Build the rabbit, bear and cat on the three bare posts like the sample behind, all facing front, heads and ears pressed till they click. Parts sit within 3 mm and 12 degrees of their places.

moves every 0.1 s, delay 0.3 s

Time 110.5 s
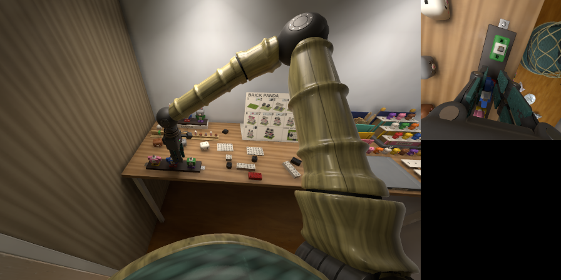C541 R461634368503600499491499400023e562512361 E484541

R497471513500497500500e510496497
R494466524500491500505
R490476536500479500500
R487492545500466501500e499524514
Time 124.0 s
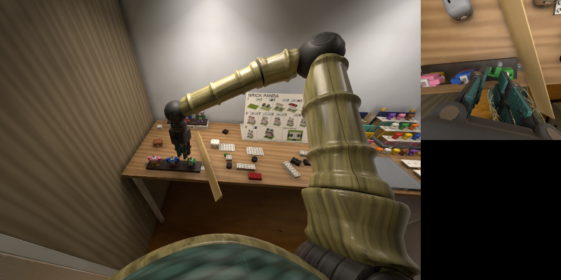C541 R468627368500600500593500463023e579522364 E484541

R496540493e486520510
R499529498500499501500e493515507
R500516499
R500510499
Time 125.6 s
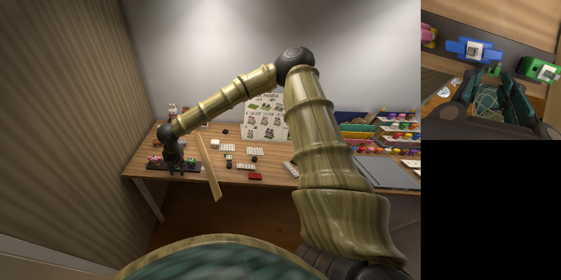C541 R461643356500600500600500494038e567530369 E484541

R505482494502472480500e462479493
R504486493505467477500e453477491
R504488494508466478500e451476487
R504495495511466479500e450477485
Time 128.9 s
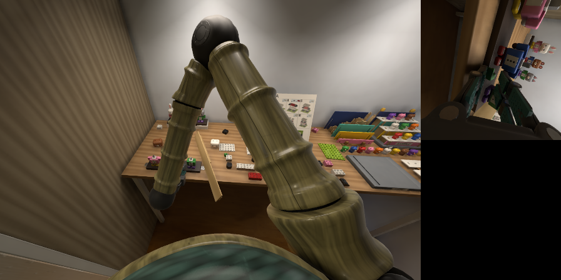C541 R464646357506551586503414551026e506513351 E484541

hold
R500500500500500500474
hold
hold
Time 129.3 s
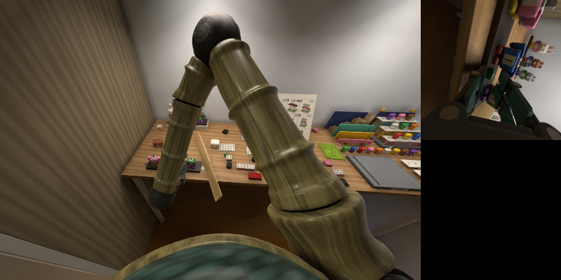C541 R464645357506551586503414551026e506512350 E484541

hold
hold
hold
hold
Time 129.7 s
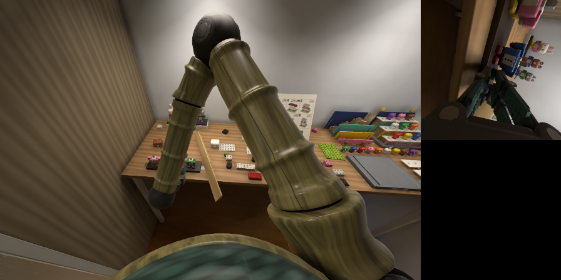C541 R464645357506551586503414551012e506512350 E484541

hold
R500491499
R500481500e512484495
R500467500e521474491
R501460501499502500500e526468488
R502465502496514500500e524476492
R502476502492528502500e518492500
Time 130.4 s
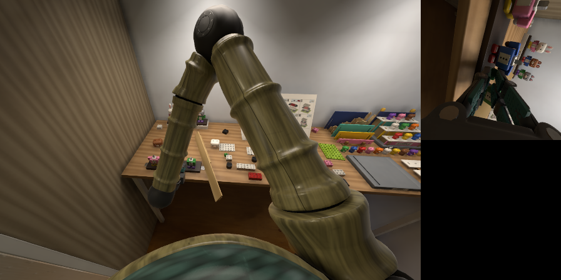C541 R464641357506551586503414551012e509509349 E484541

R501486502489537504500e514504508
R501490501488541506500e514510513
R502491500489542508500e517513516
R502491500490542510500e521514516
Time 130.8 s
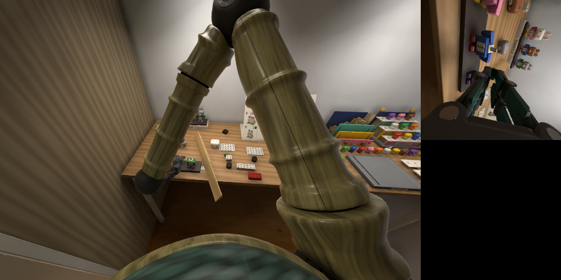C541 R465626358522556580515417554012e518499346 E484541

R502492502491542511500e525513516
R501493503493542512500e528513515
R501494504495542513500e531512514
R502496506497542514500e535510512
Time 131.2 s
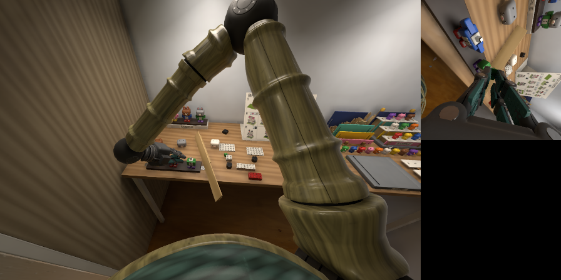C541 R466622358553572545556431545012e526504352 E484541

R502498508500542514500e538507510
R501500509502541514500e538506507
R501500510504541513500e539502503
R501500510506541513500e539498499
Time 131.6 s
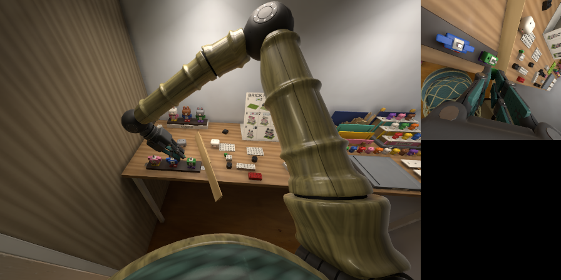C541 R466619359553585503585447504012e540508358 E484541

R501501510508542512500e536493495
R501503509510542510500e531488491
R501505508512541509500e522483487
R500506508513541507500e512477483
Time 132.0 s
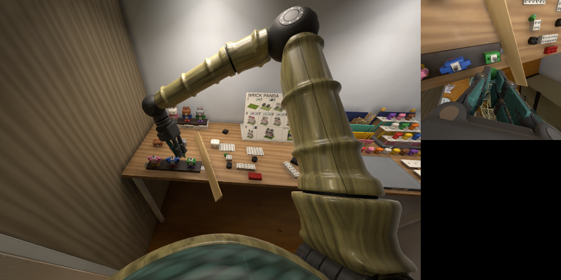C541 R466619364529594482579465449012e556509359 E484541

R500508507513541505500e498472480
R500511505513538503500e485469478
R501513503510527501500e481478484
R501514502505515500500
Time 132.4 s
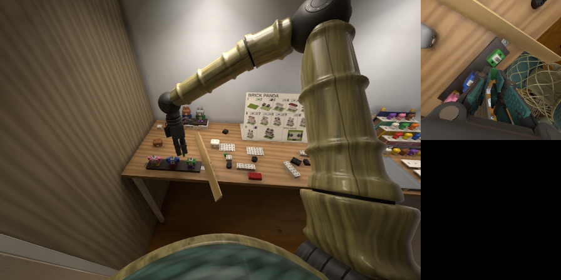C541 R467621368505599487535486407012e565502354 E484541

R501510502502506500500
hold
hold
hold
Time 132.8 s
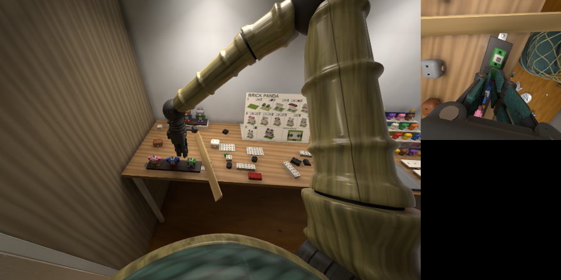C541 R467627370500600499495499400012e559493348 E484541

R501503497
R503507494
R503510495
R501511498
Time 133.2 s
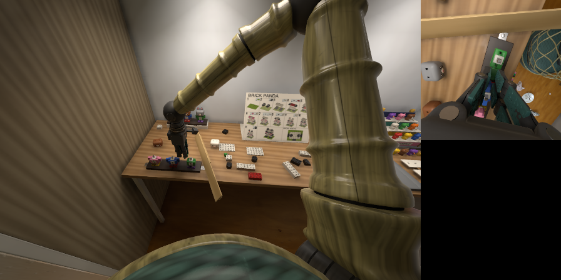C541 R467627370500600500494500400012e558493348 E484541

R499512500
R499511500
hold
R500501500
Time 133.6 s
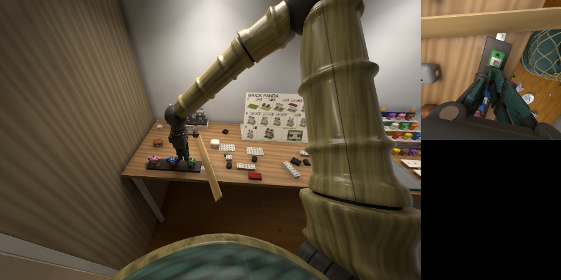C541 R468632368500600500494500400012e557494348 E484541

hold
hold
hold
hold
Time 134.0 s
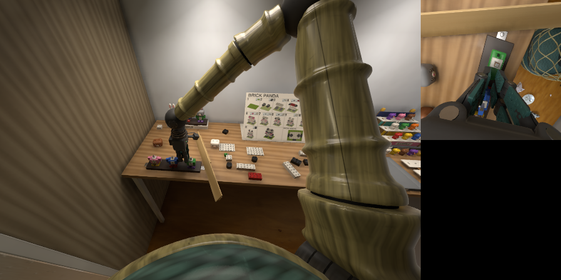C541 R468634368500600500494500400012e555495349 E484541

R500500500500500500511
hold
hold
hold
R500496500
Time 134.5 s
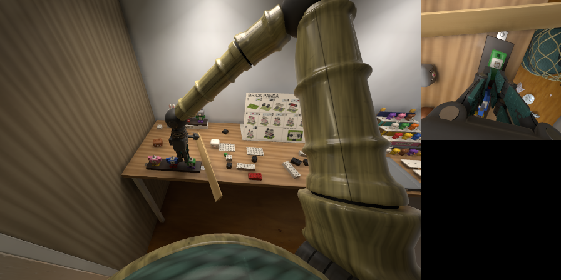C541 R468634368500600500494500400017e555495349 E484541

R500488500
R507476502500501500500e519492493
R519466507500504500500
R534471513500512500507
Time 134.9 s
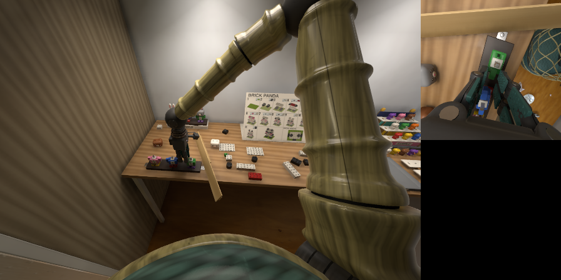C541 R468633368500600500494500400023e555495349 E484541

R548487518500524500500e537488484
R555503521500533500500e533492486
R557512523500536500500e525494489
R557516523500536499500e519495490
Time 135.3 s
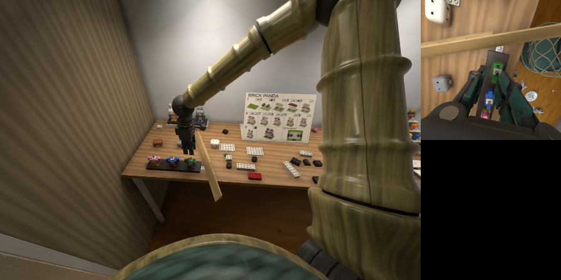C541 R479622373500600500481500402030e567490344 E484541

R555516522500536499500e515496492
R553518521500534499500e513499494
R551520520501531499500e510501498
R540521516501522499500e505504502
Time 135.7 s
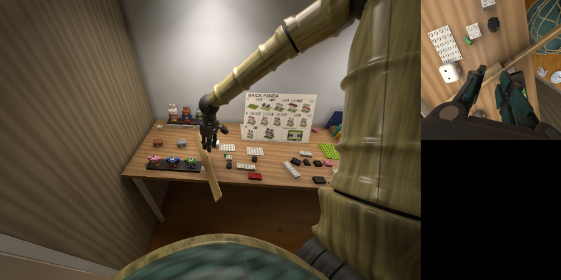C541 R503627382499600500433499425030e580487339 E484541

R523518510500511499500
R509513504
R503505501
hold
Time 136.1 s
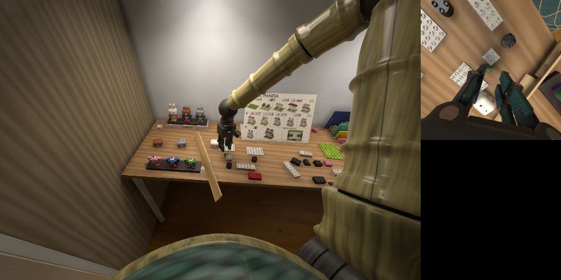C541 R523636390499600500410499457030e585488338 E484541

hold
hold
R495506503500499500494
R492512506
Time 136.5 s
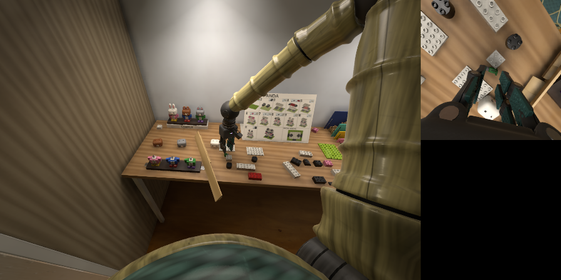C541 R524638391500600500409500458030e585489339 E484541

R492517506500499500500
R495517505
R498514502501499500500
R499509500501499500482
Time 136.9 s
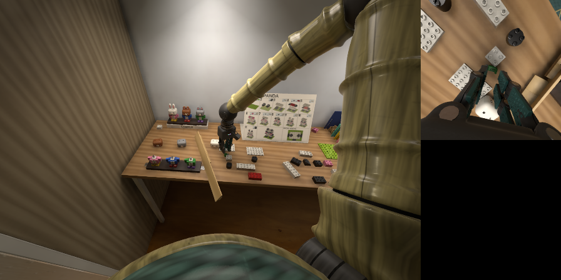C541 R522641392500600500410500457024e583491342 E484541

hold
R500501500
hold
hold
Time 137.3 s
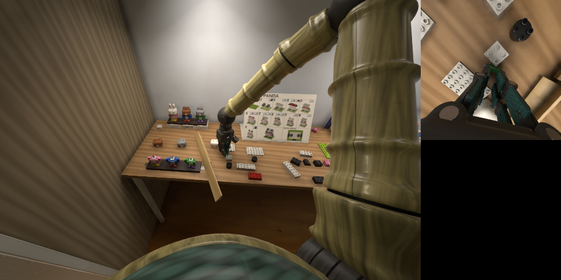C541 R521646393500600500410500456015e579494345 E484541

Re491496499
Re478490496
R500501499500500500500e471488495
Re471488495
Re471490495
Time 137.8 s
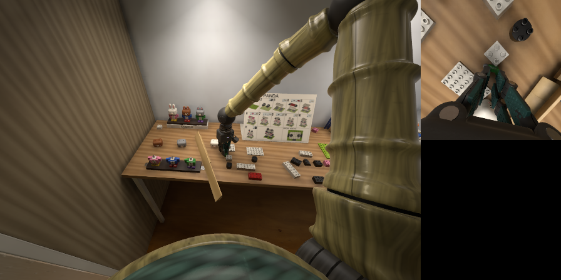C541 R521647393500600500410500456014e578493345 E484541

R500501500e471491494
Re472492495
Re473493495
Re474494495
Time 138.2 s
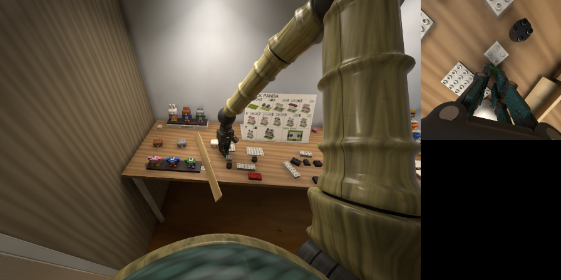C541 R521647393500600500410500456014e566489343 E484541

R500499500e479494494
R500494500e489494494
R500486500
R500478499
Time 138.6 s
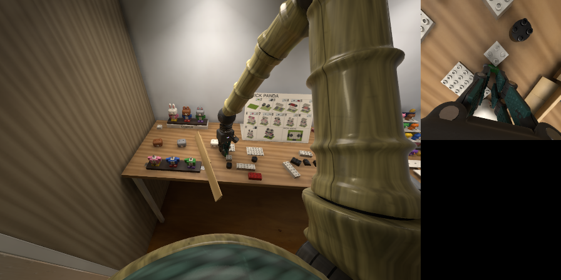C541 R521647393500600500410500456014e556485341 E484541

R497477498505500502500
R493484495515500507500
R489491493523500511500
R488496491525500513500
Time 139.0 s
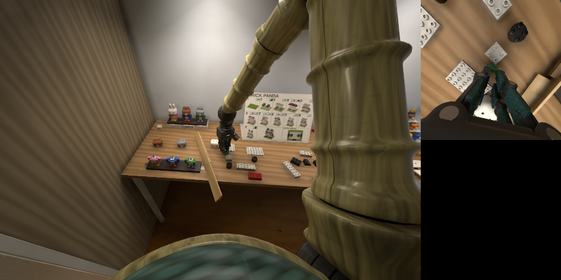C541 R521641393500600501410500456014e554481337 E484541

R488499491525500513500
R487501492525500513500e461500494
R487501492525500512500e478508507
R490505492526500512500e503520526
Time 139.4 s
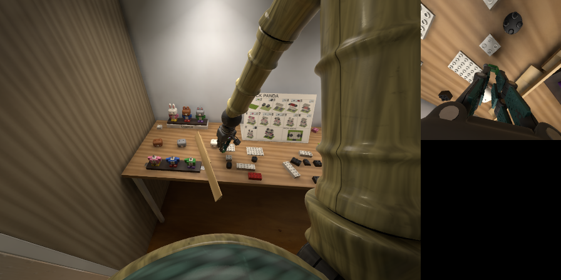C541 R517637391486595528410500456014e548473327 E484541

R492509494526500512500e527534545
R496514497519500509500e529537546
R499517499
R499515499502500502500
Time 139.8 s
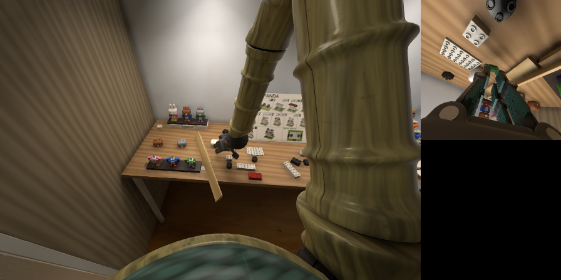C541 R512637387470574560410500456014e539476329 E484541

R499511499
R500506500
hold
hold
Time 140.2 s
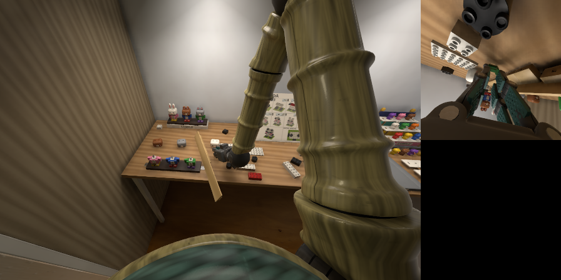C541 R511643386465561571410500456014e545488343 E484541

R501500500
R503498499
R505498498
R505499497
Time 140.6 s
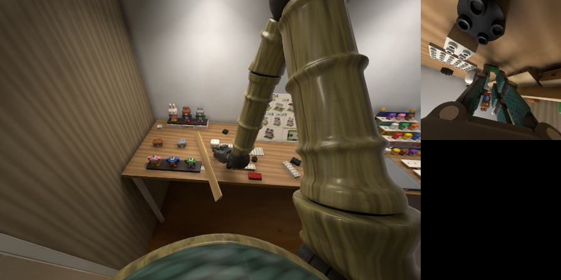C541 R511644386464560572410500456014e545490344 E484541

R504501498
R502502499500500500515
R501502500
hold
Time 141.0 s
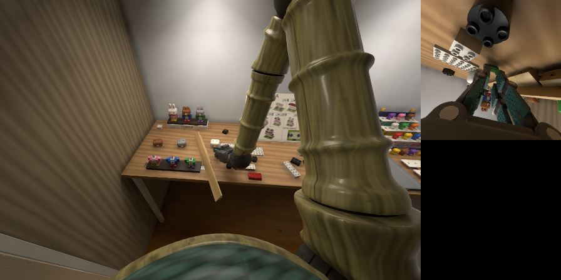C541 R513643386465560572410500456014e547489344 E484541

hold
R500498499
R500491499
R499482499500499499507
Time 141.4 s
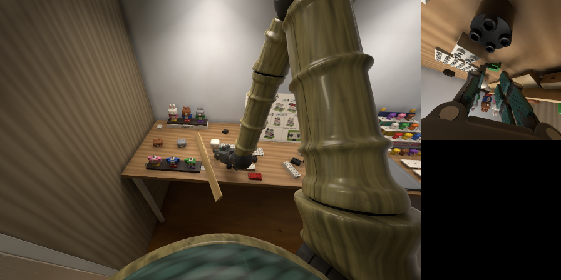C541 R514644385465560572410500456029e548489344 E484541

R497474499496491497500
R495471498491483495500
R495476497488476492500
R495483496487473490500
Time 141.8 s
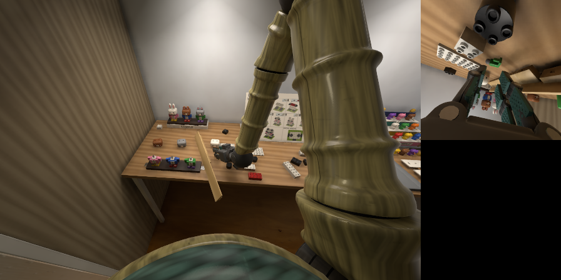C541 R514640385464560571411500455034e548486340 E484541

R495488497488472488500
R496489498491474488500
R497489499492476488500
R496490499493477488500e564531507
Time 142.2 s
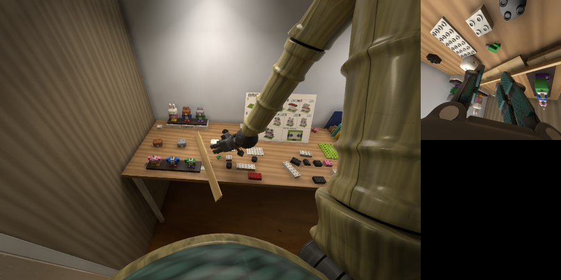C541 R511631384453574548429500430036e570475328 E484541

R497499498493472484500e542534517
R496509497494465480500
R497515499496462478500
R500518500499462478500
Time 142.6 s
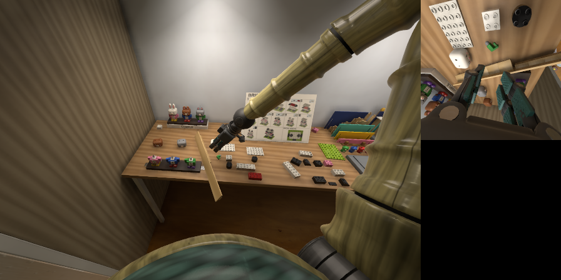C541 R510626383456587521459501409036e599483327 E484541

R501521499502464479500
R500523499505468481500
R500523500504479487500
R500520500
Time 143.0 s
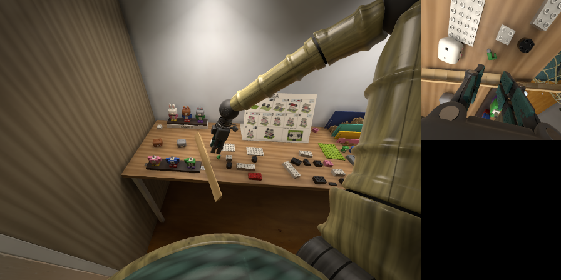C541 R509631382477597499505501400036e597493338 E484541

R501513500
hold
R499500499500500500500
hold
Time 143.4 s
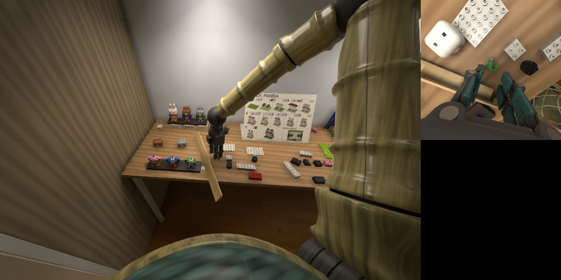C541 R510641382501600500543499410036e580493345 E484541

hold
R499504500500496500500
R498509499501491500500
R498511499501492500500
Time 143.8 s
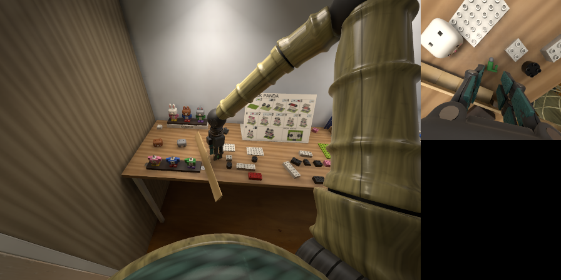C541 R509643382500600500543499410036e579494345 E484541

R499511499500497500500
R500509500
R500507500500500500474
R500504500
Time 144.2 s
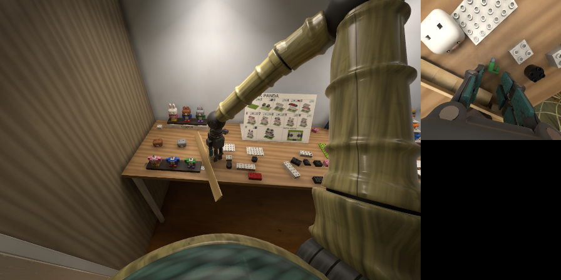C541 R509646382500600500551500414036e578495347 E484541

hold
hold
R500499500
R499493500
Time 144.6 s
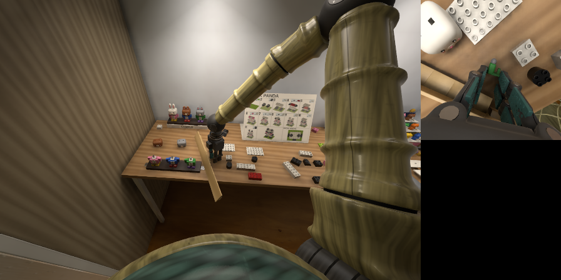C541 R509649382500600500551500414023e577497349 E484541

R499484500
R500468499e518488486
R499455498e524484480
R492450494500494500500e519483478
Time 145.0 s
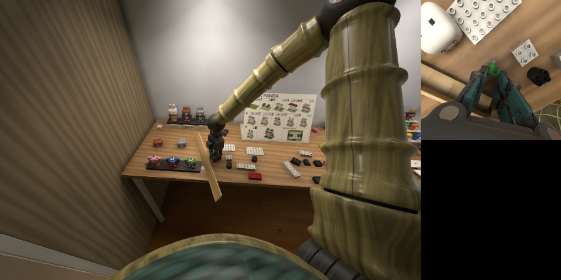C541 R509648382500600500551500414023e577496348 E484541

R481454488499487500500e511487483
R467470480499479499500e496493494
R457487474500473499500e483499505
R453496471500469500500e476503510
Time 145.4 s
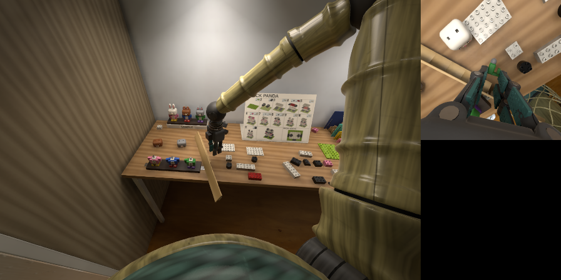C541 R507631381500600501554501416023e585490340 E484541

R453496470499469501500e475504511
R453496470499469501500e473505512
R453498470499470501500e471508513
R457510474499473500500e468512515
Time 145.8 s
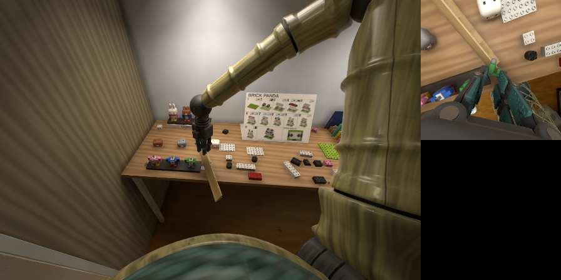C541 R491622371501600501581500442023e579488340 E484541

R465525479499478500500e465516518
R479540488500487501500e468519519
R493548496
R500541499
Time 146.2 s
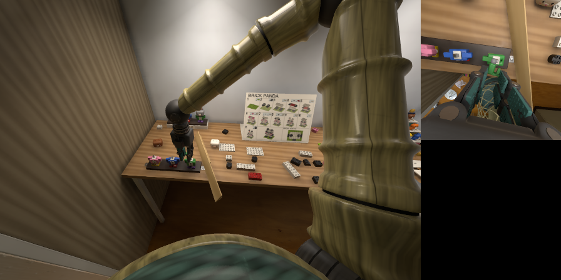C541 R472622358501600500598499482023e566491345 E484541

R501528500
R500515500
R500509500500500500500
R500504500
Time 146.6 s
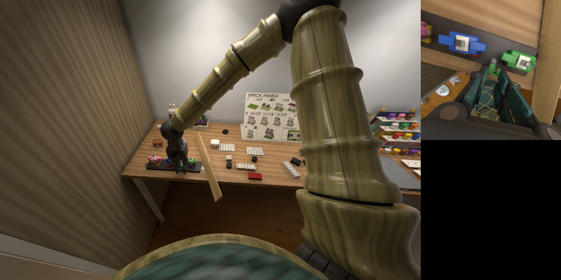C541 R466640355500600500600500493023e553498352 E484541

hold
hold
R500500500500500500515
hold
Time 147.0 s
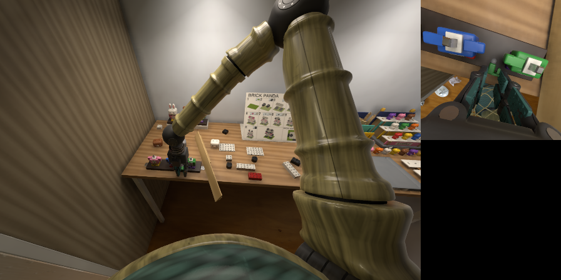C541 R467645355500600500600500493023e551500353 E484541

hold
hold
R500499499
R500493499
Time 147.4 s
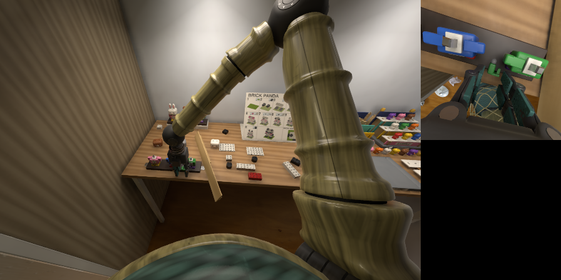C541 R467645355500600500600500493038e551500353 E484541

R500485500500499500488
R499475499500496498500
R498469498500492494500e506490493
R498473497501483487500
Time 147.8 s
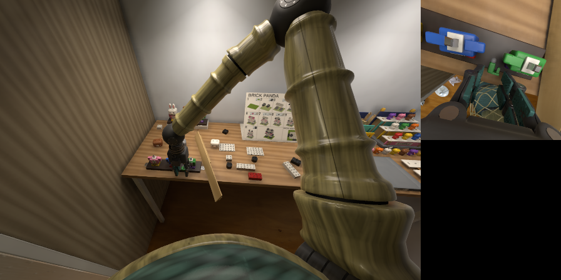C541 R467643355500600500600500494038e551500353 E484541

R497481496502472481500
R495486495505467478500
R495488495507466478500e447486481
R496495495510466479500e444488477
